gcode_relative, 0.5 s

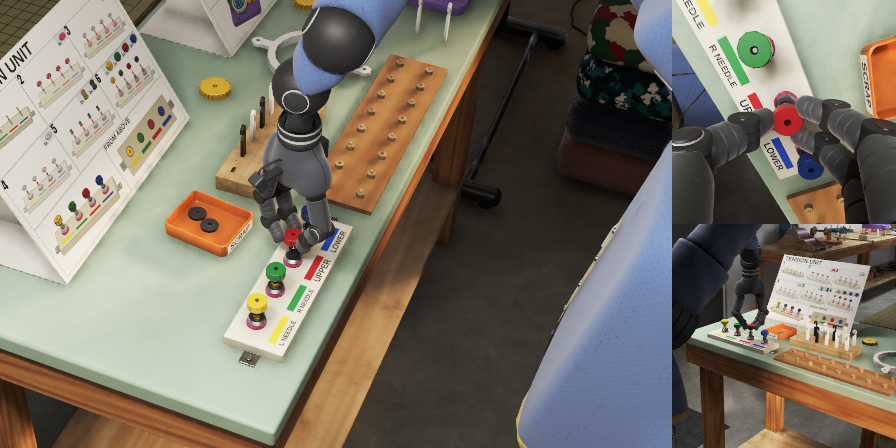R 564 110 938, 0 0 -100, 97 -24 0, 15, tips 0 -19 176, 15 19 178, -15 17 178. Base. Camera -86 1071 2071, 37 -62 -69, -82 -56 6

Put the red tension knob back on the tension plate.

G91 G1 X0.4 Y-0.4 Z-4.3 A0.0 B0.0 C0.0 S0.4
